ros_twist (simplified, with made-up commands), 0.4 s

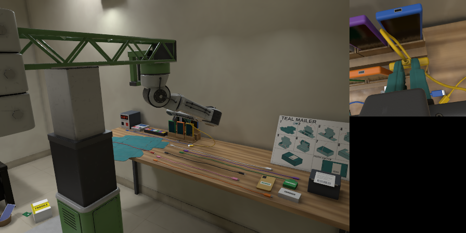R 889 173 172, 67 0 -74, -1 -100 -1, 12. Base. Camera -518 -714 626, 79 57 -25, 58 -82 -3

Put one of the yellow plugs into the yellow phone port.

twist: {linear: {x: -0.002, y: 0.000, z: -0.010}, angular: {x: 0.00, y: 0.00, z: 0.00}}
gripper: {position: 0.000}
cmd_vel: {linear: {x: 0.000, y: 0.000}, angular: {z: 0.000}}
